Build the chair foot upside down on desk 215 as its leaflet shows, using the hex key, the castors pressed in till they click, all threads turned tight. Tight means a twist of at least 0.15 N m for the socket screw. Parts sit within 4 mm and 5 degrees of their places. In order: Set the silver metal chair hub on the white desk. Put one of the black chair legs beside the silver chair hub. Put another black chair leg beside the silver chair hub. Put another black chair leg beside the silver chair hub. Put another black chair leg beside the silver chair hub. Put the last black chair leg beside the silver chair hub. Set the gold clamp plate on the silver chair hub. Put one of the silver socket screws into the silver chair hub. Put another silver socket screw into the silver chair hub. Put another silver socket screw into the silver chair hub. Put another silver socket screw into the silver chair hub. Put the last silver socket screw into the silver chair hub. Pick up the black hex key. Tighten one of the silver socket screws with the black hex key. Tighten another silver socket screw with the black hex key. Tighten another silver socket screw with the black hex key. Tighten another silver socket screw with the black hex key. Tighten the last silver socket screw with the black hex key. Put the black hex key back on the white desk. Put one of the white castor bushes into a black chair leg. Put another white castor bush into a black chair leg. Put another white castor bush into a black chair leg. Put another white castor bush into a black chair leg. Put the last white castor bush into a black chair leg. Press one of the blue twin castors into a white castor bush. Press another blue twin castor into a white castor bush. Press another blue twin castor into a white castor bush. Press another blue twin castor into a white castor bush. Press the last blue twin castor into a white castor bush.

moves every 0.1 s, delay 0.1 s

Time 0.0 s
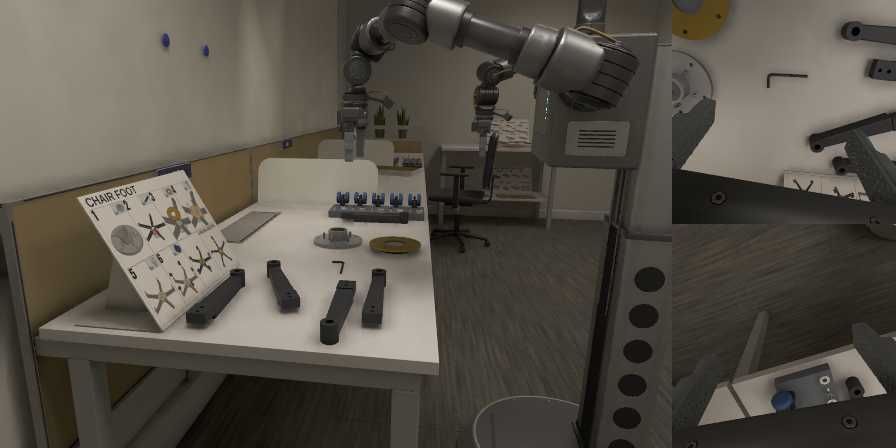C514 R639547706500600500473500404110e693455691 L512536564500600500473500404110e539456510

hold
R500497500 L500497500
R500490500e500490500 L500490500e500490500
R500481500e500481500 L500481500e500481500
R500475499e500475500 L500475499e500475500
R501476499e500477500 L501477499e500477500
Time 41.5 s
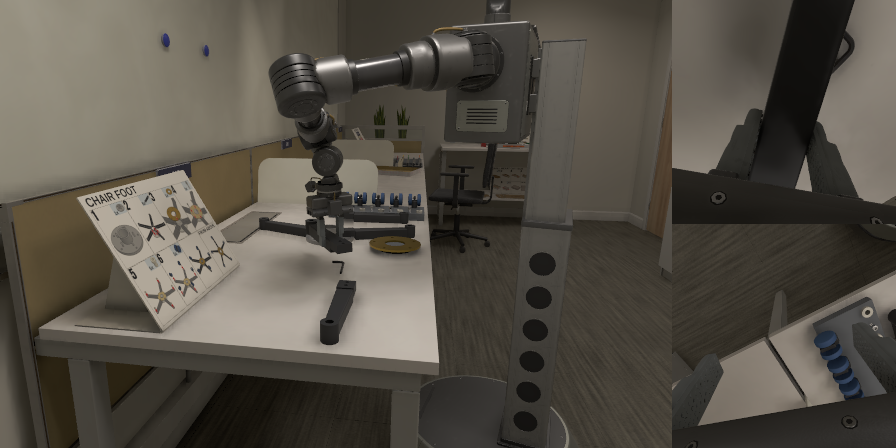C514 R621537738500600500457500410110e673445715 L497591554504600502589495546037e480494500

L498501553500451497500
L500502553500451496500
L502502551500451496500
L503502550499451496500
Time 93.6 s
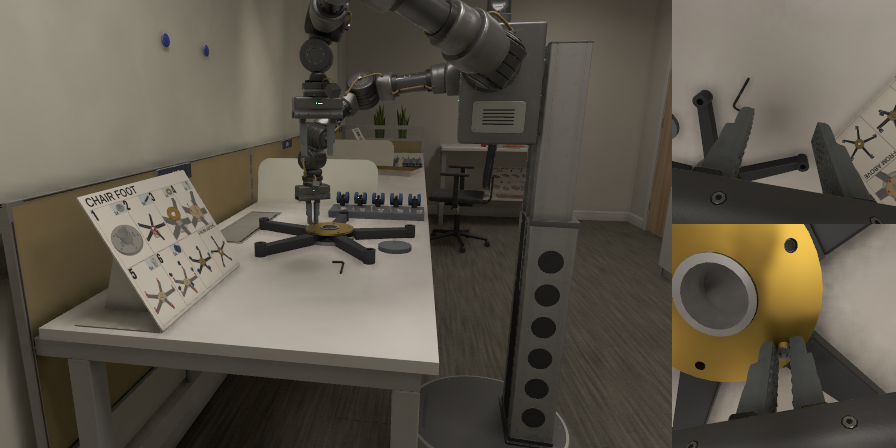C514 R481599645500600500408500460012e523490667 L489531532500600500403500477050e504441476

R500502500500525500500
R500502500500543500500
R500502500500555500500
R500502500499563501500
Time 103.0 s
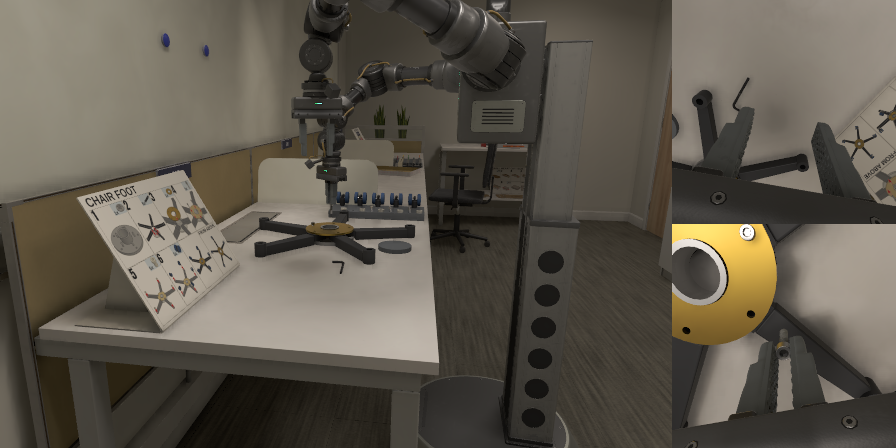C514 R495585660500600500428500569012e534478693 L489531532500600500403500477050e504441476

R482500448500449501500
R481500448500448501500e479500454
R482500448500449500500e482505454
R483502451500451500500e484503453
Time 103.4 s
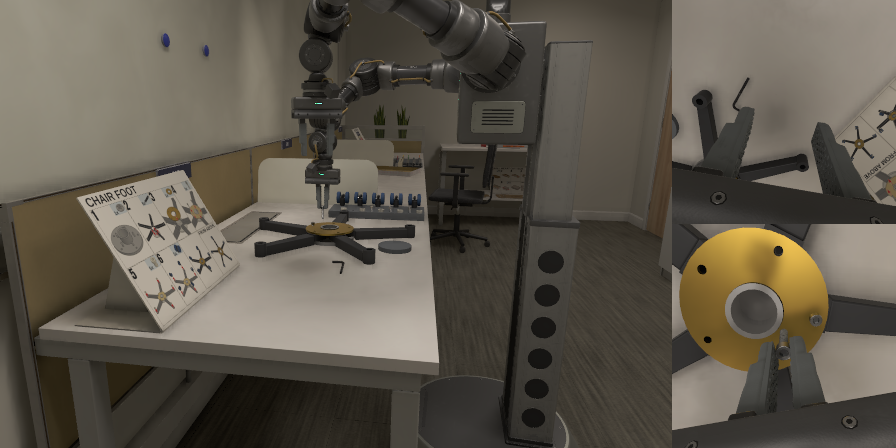C514 R488586641500600500400500509012e525478676 L489531532500600500403500477050e504441476

R486504460500460500500e488502458
R489505471500470500500
R494503484500483500500
R498502494
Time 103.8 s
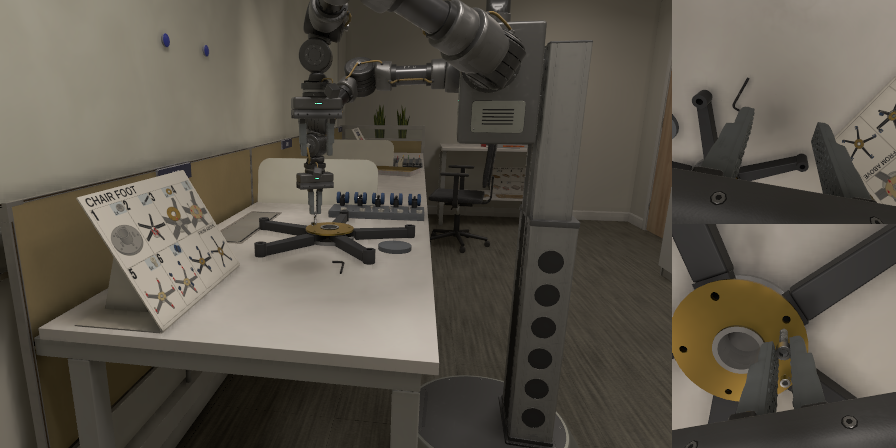C514 R483587626500600500408500461012e520479660 L489531531500600500403500477050e504441476

hold
hold
hold
R500503501500496500500
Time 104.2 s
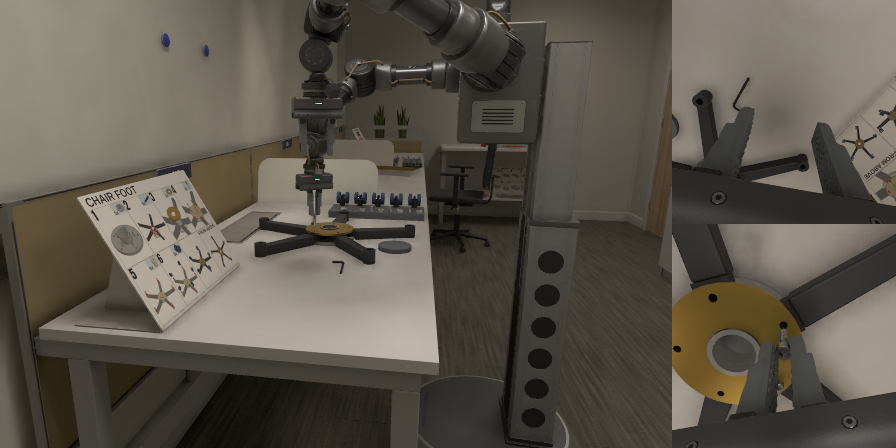C514 R483587626500600500409500458012e520479658 L489531532500600500403500477050e504441476

R500507501500492500500
R501510501500490500500
R501510500500490500500
R501511500
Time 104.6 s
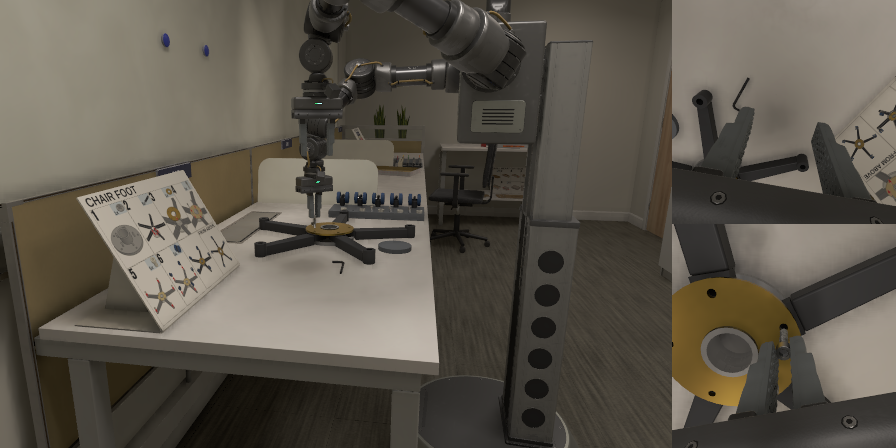C514 R483590626500600500413500450012e520480657 L489531532500600500403500477050e504441476

R500512500500497501500
R500517500
R500521500
R500520500
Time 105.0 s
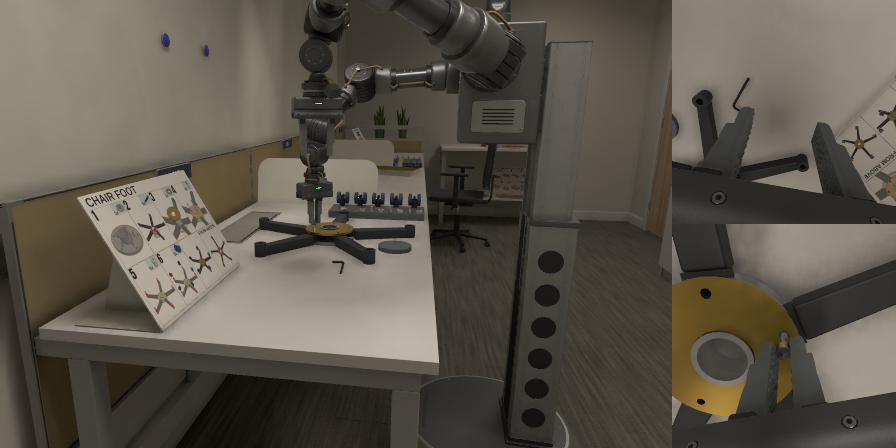C514 R483595626499600500416499446012e520484656 L489531532500600500403500477050e504441476

R500512500
R500505500
hold
hold
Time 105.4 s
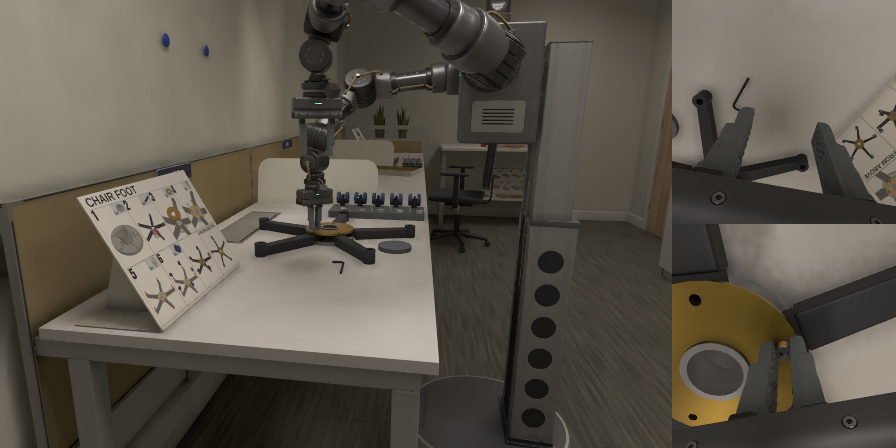C514 R483599626499600500416499446012e520488655 L489531532500600500403500477050e504441476

hold
R500502500499511500500
R500502500499525500500
R500502500499543500500
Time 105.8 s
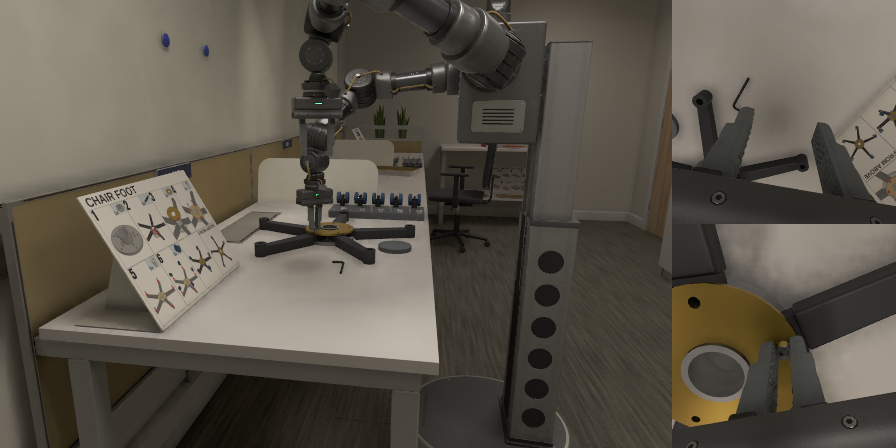C514 R483600626499600500412499453012e520488655 L489531532500600500403500477050e504441476

R500502500500556500500
R500502500500563500500
R500502500499564500500
R500502500499565500500
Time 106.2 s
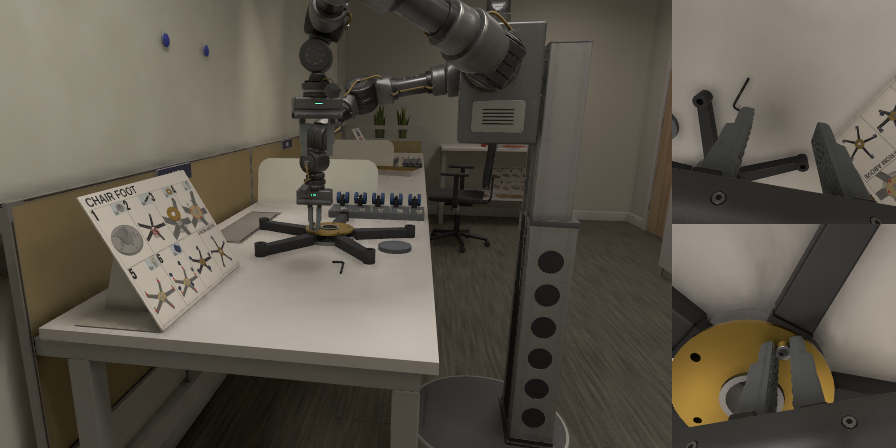C514 R483600626499600501402499521012e521493658 L489531532500600500403500477050e504441476

R500502500499565500500
R500502500500566500500
R500502500500565500500
R499502501500565500500
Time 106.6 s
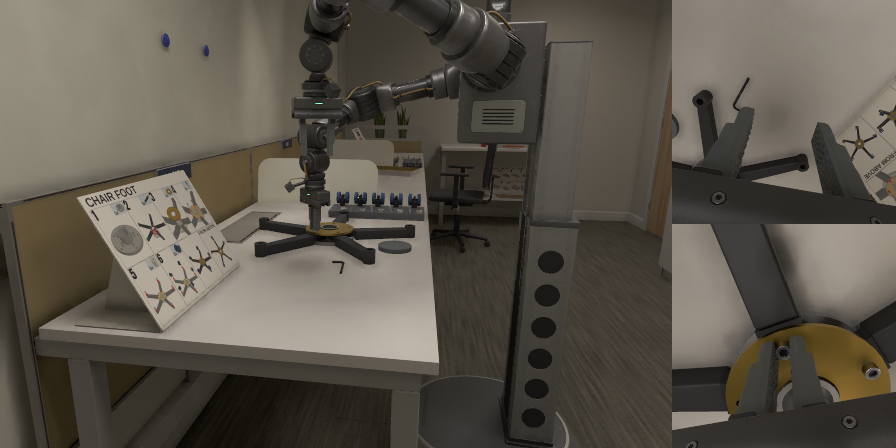C514 R483600626500600501451499587012e523500660 L489531532500600500403500477050e504441476

R499502501499565500500
R499502501500566500500
R499502501500566501500
R500502501500565500500e503510501
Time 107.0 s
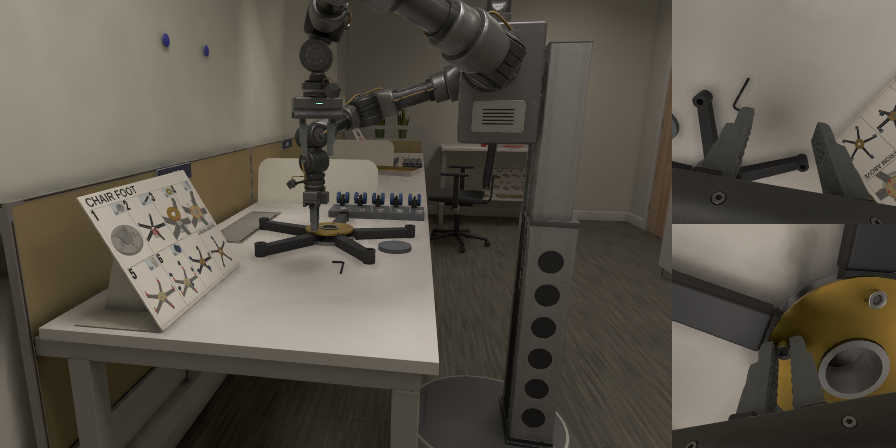C514 R483600626500600500532500595012e525506661 L489531532500600500403500477050e504441476

R500502501500565500500e503507501
R500502501500565500500e501502500
R500502501500565500500e501501500
R500502501500566500500e500500500
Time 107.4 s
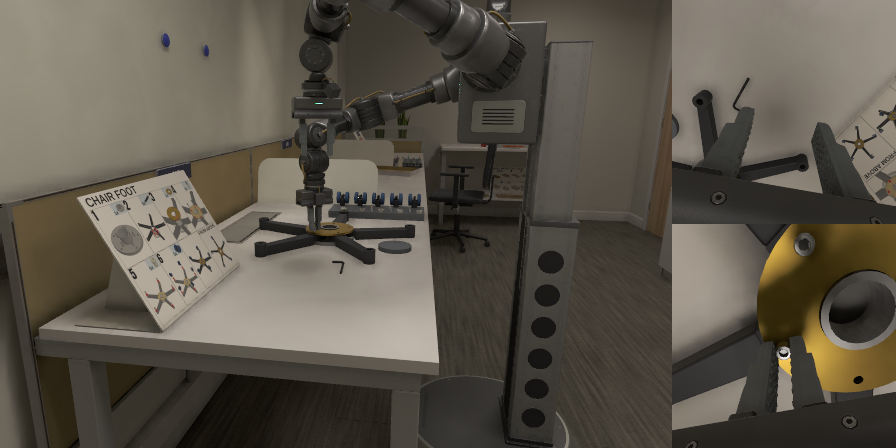C514 R483600626500600500592500539012e526509662 L489531531500600500403500477050e504441476

R500502501500565500500e500500501
R500502501500565500500
R500502501500565500500e501502501
R500502501500565500500e501500501
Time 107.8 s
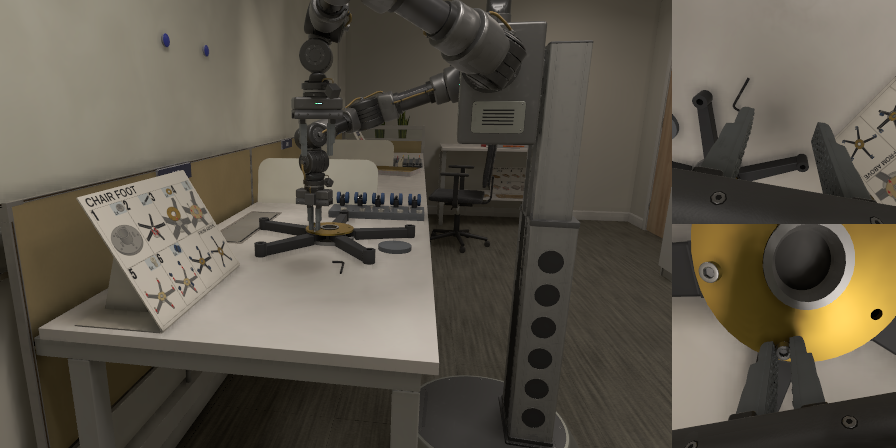C514 R483600626500600500590500457012e526509662 L489531531500600500403500477050e504442476

R500502501500564500500e500498500
R500502501500565500500e501501501
R500502501500564500500e501500501
R500502501500557500500
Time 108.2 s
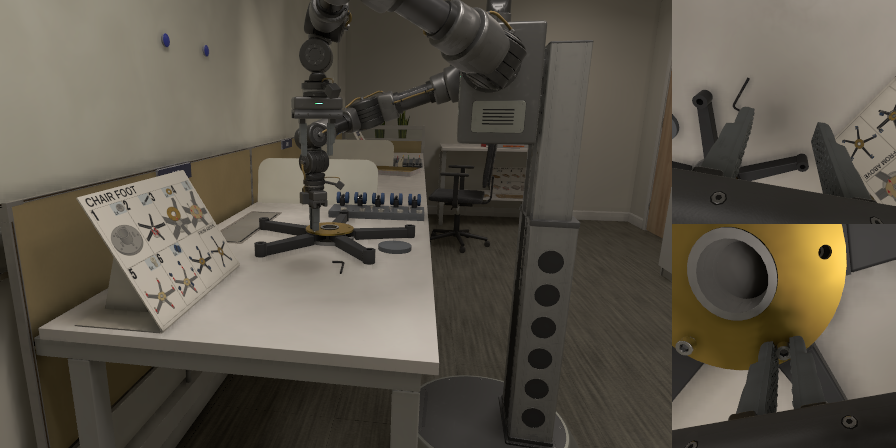C514 R483600626500600500529500404012e526509662 L489531531500600500403500477050e504441476

R500502501500545500518
R500502501500527500500
hold
hold
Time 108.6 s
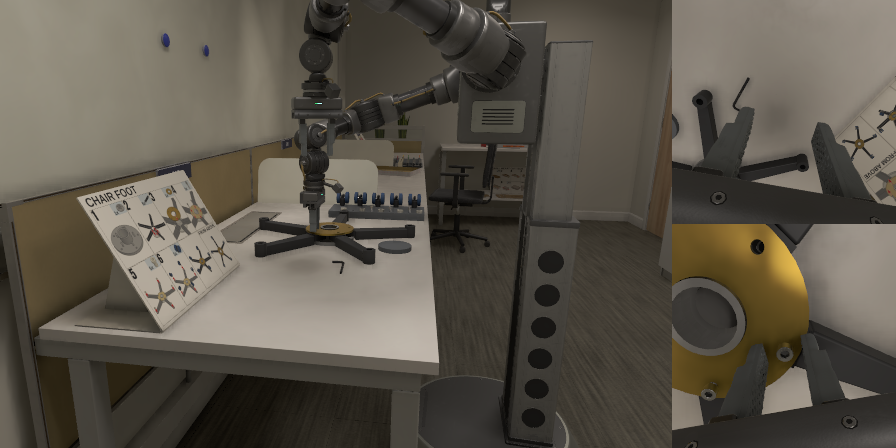C514 R483600626500600500478500402030e526510662 L489531532500600500403500477050e504441476

hold
hold
R501494500e499494504
R501489500e498490505
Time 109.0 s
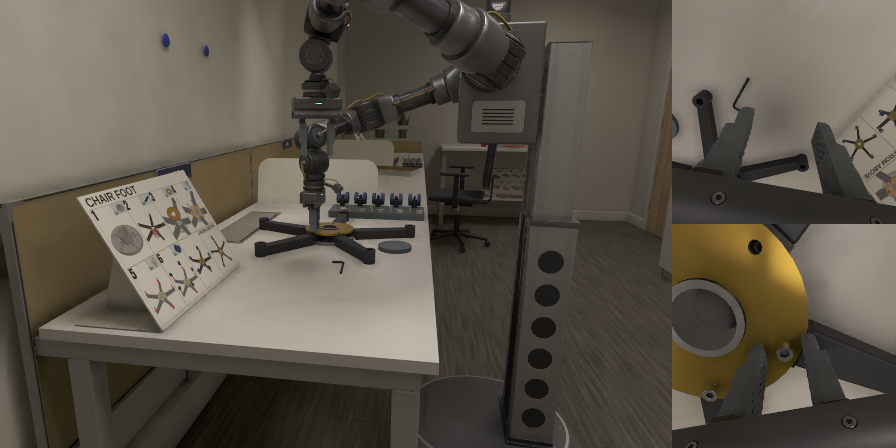C514 R483600626500600500478500402030e526510662 L489531532500600500403500477050e504441476

R501483502500499500500e498484509
R504482507500496500500e498482513
R514482525500483500500e507486535
R526484545500470500500e516487555
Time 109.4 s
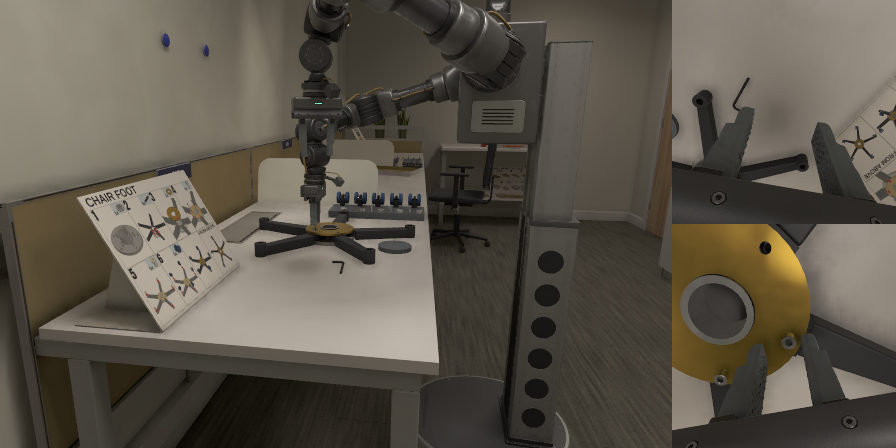C514 R484594628500600500481500402030e526506665 L489531531500600500403500477050e504441476

R534489561500460500500
R538494566500457500500
R540499568500455499500
R539500567500455499500
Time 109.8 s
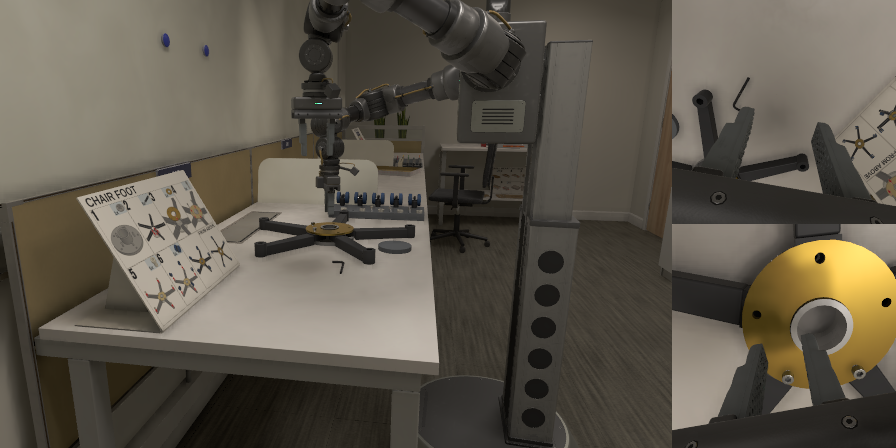C514 R497590650499600500532500405030e534501687 L489531532500600500403500477050e504441476

R538500567500454499500e542485555
R539500568500454500500e546484552
R540500568500454500500e548484547
R540500568500454500500e551484543
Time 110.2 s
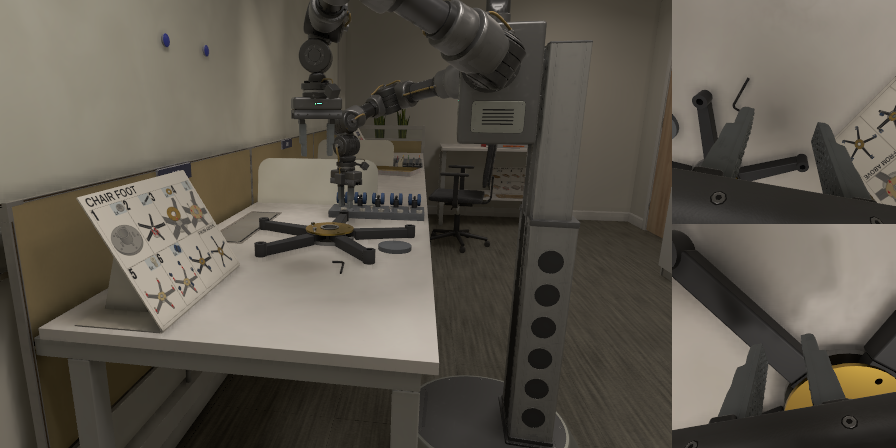C514 R511591675500600500579500439030e550496709 L489531531500600500403500477050e504441476

R539500567501454500500
R538500567501454500500
R537501565501456500500
R535502561500458500500
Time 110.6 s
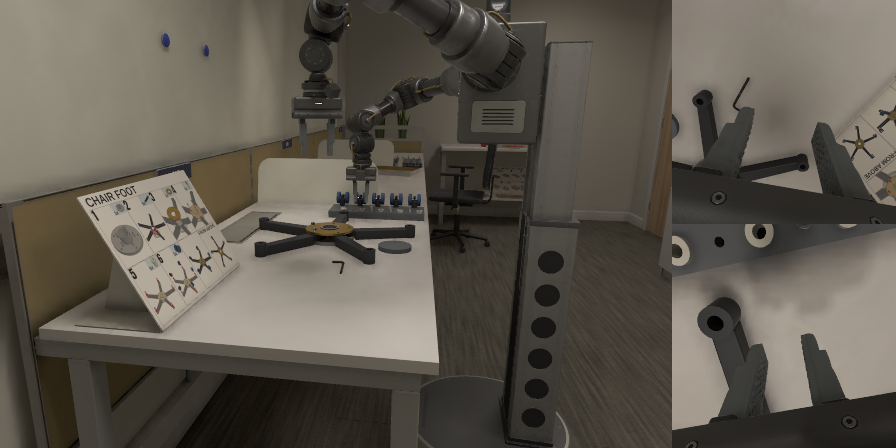C514 R526591700500600500600500494030e569490724 L489531532500600500403500477050e504441476

R528506549500467500500
R520508534500477500500
R510507517501487500500
hold
